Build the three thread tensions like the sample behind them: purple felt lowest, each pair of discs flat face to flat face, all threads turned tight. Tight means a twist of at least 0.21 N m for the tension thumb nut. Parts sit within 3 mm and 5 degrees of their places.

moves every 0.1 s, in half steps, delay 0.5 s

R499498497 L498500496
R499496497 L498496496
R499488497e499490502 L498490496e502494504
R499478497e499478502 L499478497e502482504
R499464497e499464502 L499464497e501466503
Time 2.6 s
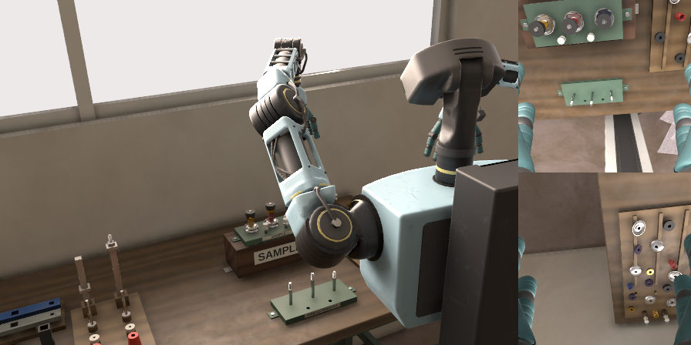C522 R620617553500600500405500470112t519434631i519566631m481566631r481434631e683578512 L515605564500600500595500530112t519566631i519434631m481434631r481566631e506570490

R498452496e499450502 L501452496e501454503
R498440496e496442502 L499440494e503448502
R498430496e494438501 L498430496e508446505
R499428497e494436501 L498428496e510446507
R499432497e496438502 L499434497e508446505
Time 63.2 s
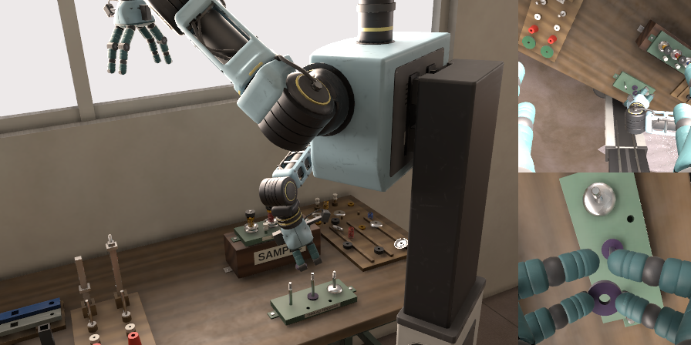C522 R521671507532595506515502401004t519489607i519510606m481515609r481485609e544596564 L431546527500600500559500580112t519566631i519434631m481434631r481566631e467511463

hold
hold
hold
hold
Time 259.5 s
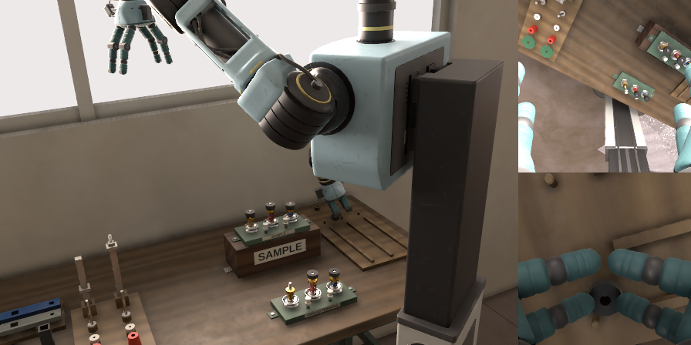C522 R557686605533594505514500401001t519491606i519509606m481516609r481485609e593582587 L431546528500600500559500580112t519566631i519434631m481434631r481566631e467511463

hold
hold
hold
R501484491
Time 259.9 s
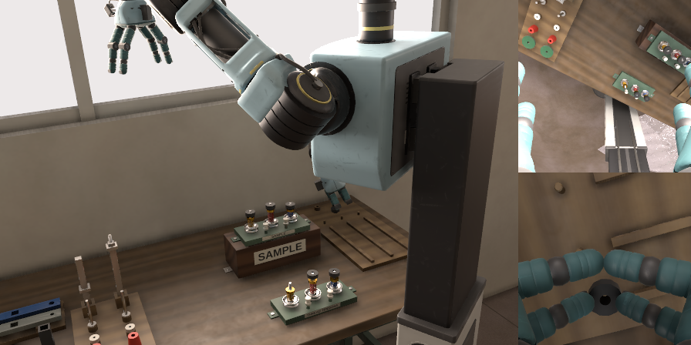C522 R557681605534594505514500401000t519492606i519507605m481516609r481485610e595579588 L431546528500600500559500580112t519566631i519434631m481434631r481566631e467511463

R502470479
R500456452502498501500e517476507
R500452421502496501500e523474505
R496456390500494500500e517480504
R493464369499494502500
R488474358497492501500
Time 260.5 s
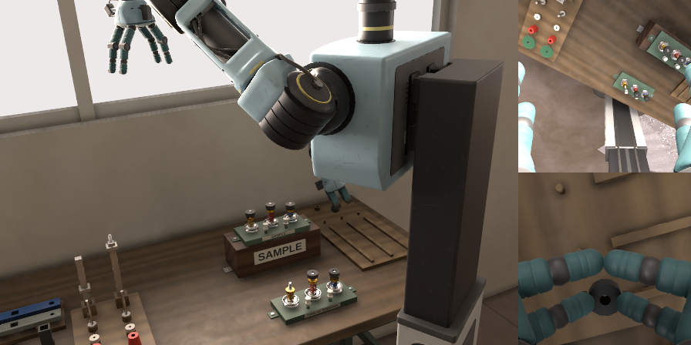C522 R557680605534594505514500401000t519492606i519507605m481516609r481485610e595579588 L431546528500600500559500580112t519566631i519434631m481434631r481566631e467511462

R483482355497490501500
R477488353499490502500
R471490354498490503500
R465492353498490503500
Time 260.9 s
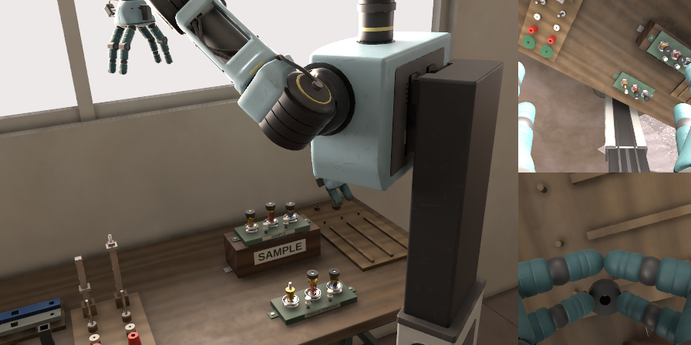C522 R557674595533594506516501401000t519492606i519507605m481516609r481485610e599575589 L431546528500600500559500580112t519566631i519434631m481434631r481566631e467511463

R459494355498488503500
R452494358499488502500
R445496361499488502500
R438496366498488503500
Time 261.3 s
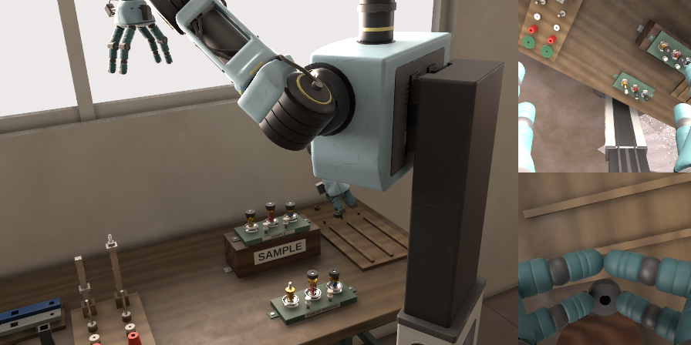C522 R554670574532594507521501402000t519492606i519507605m481516609r481485610e598577588 L431546528500600500559500580112t519566631i519434631m481434631r481566631e467511463

R431496368496488502500
R424496371498488503500
R419496375498490503500
R415498377498490503500
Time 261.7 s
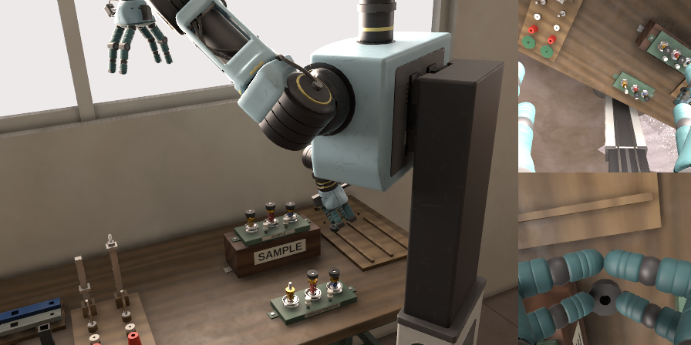C522 R548669552530595509527500404000t519492606i519507605m481516609r481485610e589586586 L431546528500600500559500580112t519566631i519434631m481434631r481566631e467511463

R412500382498492503500
R414502391498492503500
R419504401499494502500
R435508424
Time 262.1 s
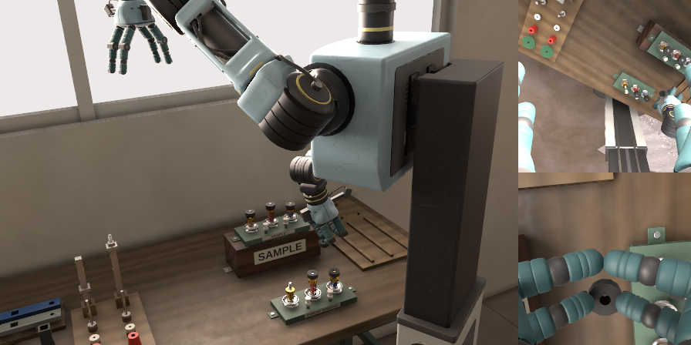C522 R538669532529595510533500406000t519492606i519507605m481516609r481485610e574597578 L431546528500600500559500580112t519566631i519434631m481434631r481566631e467511463

R456510447499498502500
R475508472
hold
hold
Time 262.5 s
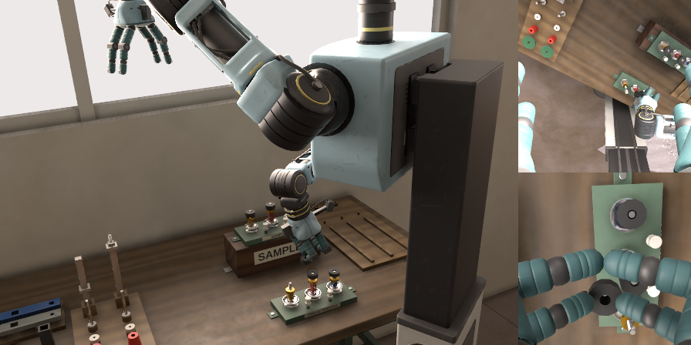C522 R524669513527596511538499407000t519492606i519507605m481516609r481485610e557604565 L431546528500600500559500580112t519566631i519434631m481434631r481566631e467511463

hold
R501500498
hold
R501502498
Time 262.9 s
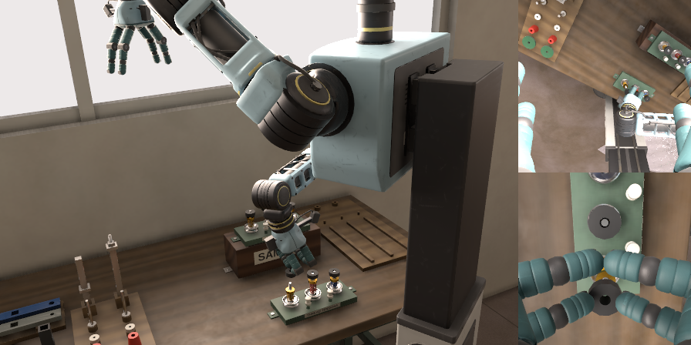C522 R515671503527596511539499408000t519492606i519507605m481516609r481485610e548606555 L431546527500600500559500580112t519566631i519434631m481434631r481566631e467511463

R503510499499500502500
R503522502
R503526502
R502528501
R501526498
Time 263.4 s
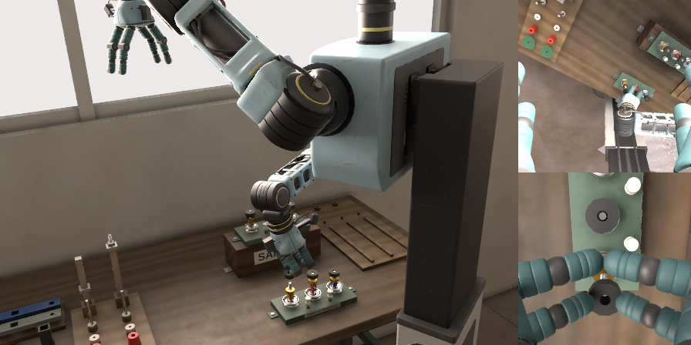C522 R514671503527596511539499408000t519492606i519507605m481516609r481485610e548606555 L431546527500600500559500580112t519566631i519434631m481434631r481566631e467511463

R503526499t500499500
R503518499t500497501i500503501m500495496r500505496
Rt500491502i500509503m500501498r500499498
R500504500t500488502i500513503m500505499r500495499
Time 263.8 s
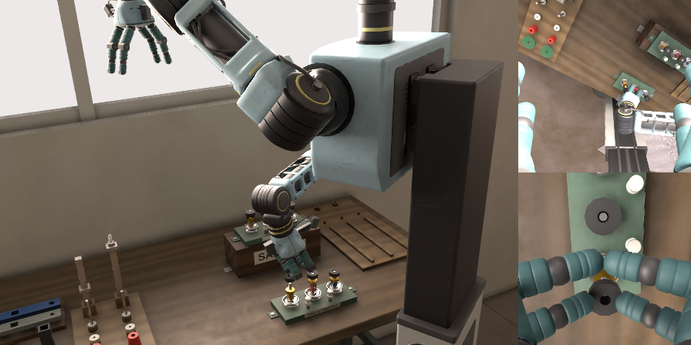C522 R515674503526596510539499408000t519492606i519507605m481516609r481485610e549606554 L431546527500600500559500580112t519566631i519434631m481434631r481566631e467511463

Rt500490502i500511503m500506500r500494500
hold
hold
Rm500501500r500499500
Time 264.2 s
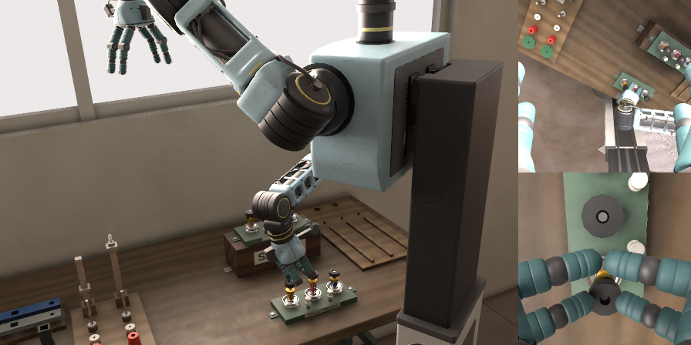C522 R515678503526596510539499408002t519490607i519508606m481516609r481484610e549607553 L431546527500600500559500580112t519566631i519434631m481434631r481566631e467511463

R503500499
hold
hold
hold
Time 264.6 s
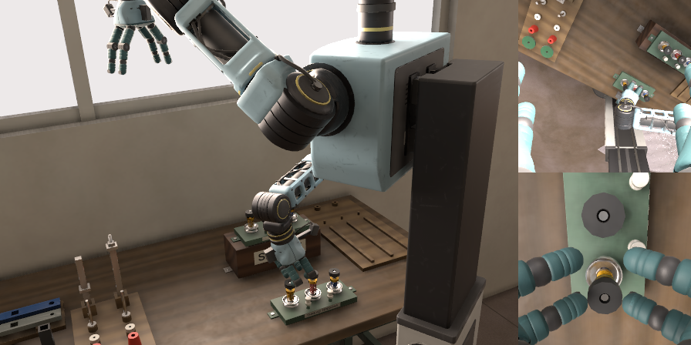C522 R514678503526596510539499408025t519479609i519520609m481521609r481479609e549607553 L431546527500600500559500580112t519566631i519434631m481434631r481566631e467511463

hold
R504500501
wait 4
R500488500
R500474500
R502456501e492486516
R503444499
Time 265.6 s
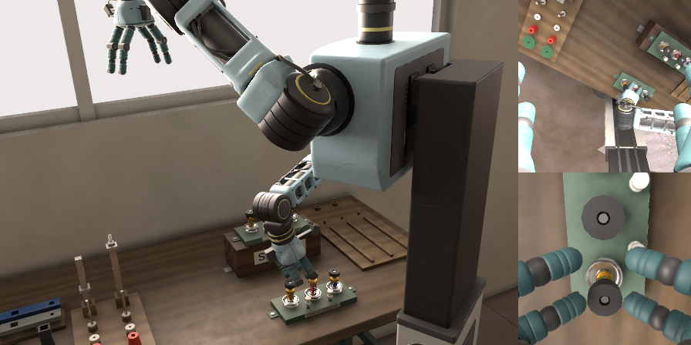C522 R515678503526596510539499408025t519479609i519520609m481521609r481479609e549607553 L431546527500600500559500580112t519566631i519434631m481434631r481566631e467511463

R503446499
R503458499
R503474499
hold
hold
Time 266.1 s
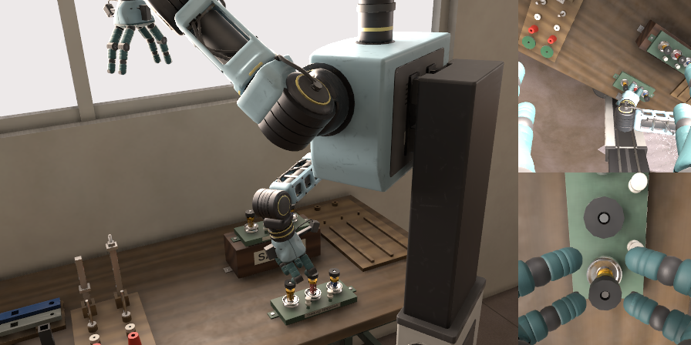C522 R515675503526596510539499408025t519479609i519520609m481521609r481479609e549606554 L431546527500600500559500580112t519566631i519434631m481434631r481566631e467511463

hold
hold
Rm500500501
Rt500495507i500506507m500505507r500495507
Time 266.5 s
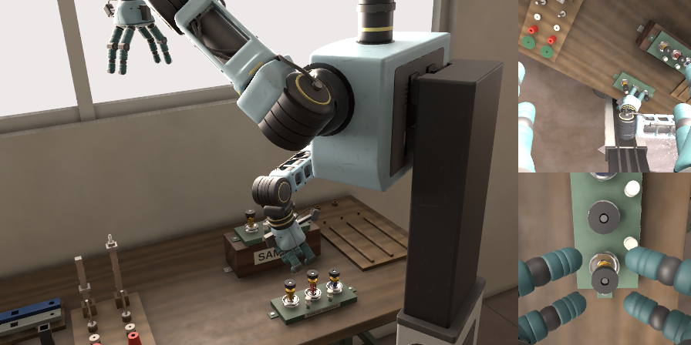C522 R515668503526596510539499408025t519479609i519520609m481521609r481479609e548605557 L431546527500600500559500580112t519566631i519434631m481434631r481566631e467511463

Rt500482517i500520518m500519518r500481518
Rt500467521i500535522m500535522r500465522
Rt500463515i500536516m500536516r500464516
Rt500475506i500530506m500530506r500470506
Rt500487501
Rt500494499
